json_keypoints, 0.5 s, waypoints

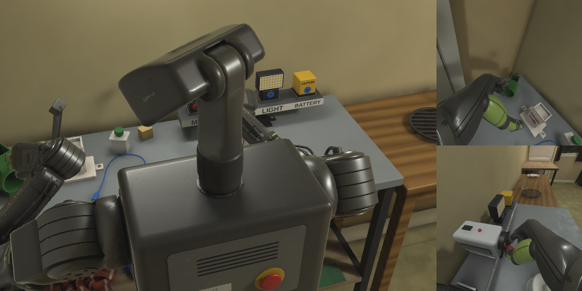R 652 -234 110, 60 -3 -80, -6 -100 -1, 0, tips 13 38 124, 16 58 126, 6 45 63, -10 43 56, -22 41 51. L 481 290 193, 74 -20 -64, -26 -97 0, 82, tips 15 2 124, 21 -95 126, 4 -95 126, -12 -96 122, -28 -96 106. Base. Camera -517 158 926, 76 -22 -61, -28 -96 0
{"right": {"points": [579.2, -230.4, 205.7, 652.4, -224.1, 110.3, 651.2, -244.0, 110.1], "thumb": [12.7, 37.8, 123.8], "index": [16.3, 57.8, 125.6], "middle": [6.4, 45.0, 62.6], "ring": [-9.9, 42.8, 56.2], "little": [-21.9, 41.4, 51.2]}, "left": {"points": [391.4, 313.5, 269.9, 467.3, 240.5, 193.0, 494.0, 338.8, 193.4], "thumb": [15.3, 1.8, 124.2], "index": [21.0, -95.2, 125.7], "middle": [4.0, -94.9, 125.7], "ring": [-12.4, -95.8, 121.9], "little": [-27.6, -96.3, 106.4]}, "base": [0.0, 0.0, 0.000]}

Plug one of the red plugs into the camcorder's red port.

{"right": {"points": [581.5, -230.2, 205.3, 653.8, -225.0, 109.1, 652.4, -245.0, 109.1], "thumb": [17.7, 72.8, 104.8], "index": [22.9, 22.0, 105.1], "middle": [6.4, 45.0, 62.5], "ring": [-10.1, 43.2, 55.8], "little": [-21.6, 41.5, 51.3]}, "left": {"points": [392.0, 313.4, 269.6, 467.8, 240.3, 192.7, 494.6, 338.8, 193.2], "index": [20.9, -95.8, 125.4], "middle": [4.0, -95.0, 125.6], "ring": [-12.9, -96.2, 121.9], "little": [-28.0, -95.9, 106.8]}, "base": [0.2, 0.1, 0.001]}
